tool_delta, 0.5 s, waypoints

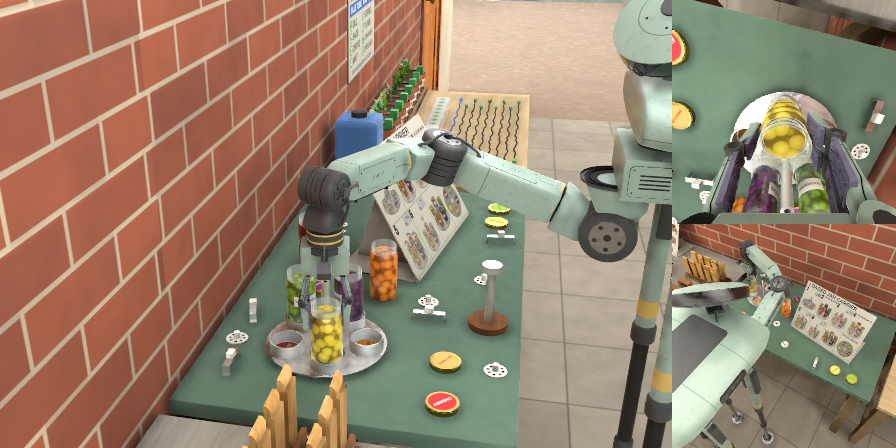R -25 735 1262, 0 100 0, -100 0 2, 57. Base. Camera 848, 0 40 92, 100 1 0

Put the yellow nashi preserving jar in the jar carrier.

R500500504500500499490 B500500500
